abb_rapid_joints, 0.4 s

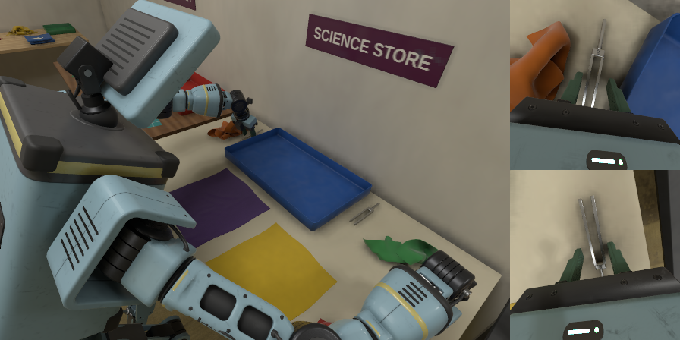R joints 74 61 -28 64 63 -88 2, 535 -626 20, 14 -3 -99, -22 -98 0, 44. L joints 112 20 -93 40 77 -62 35, 765 270 25, 38 6 -92, 17 -98 0, 44. Torso joints 361. Base. Camera 20 -606 714, 53 59 -62, 76 -65 2
T_ROB_R: MoveAbsJ [73.6,61.4,-28.5,63.8,63.4,-88.3,1.9], vmax, fine, tool0;
T_ROB_R: g_MoveTo 44.0;
T_ROB_L: MoveAbsJ [112.5,19.7,-92.7,40.2,76.6,-62.0,34.9], vmax, fine, tool0;
T_ROB_L: g_MoveTo 44.0;
Set_torso [360.9];
Set_base [0.0,0.0,0.0];

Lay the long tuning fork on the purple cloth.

T_ROB_L: MoveAbsJ [112.1,19.2,-92.6,39.4,76.6,-61.6,34.6], vmax, fine, tool0;
Set_base [0.0,-0.2,0.0];
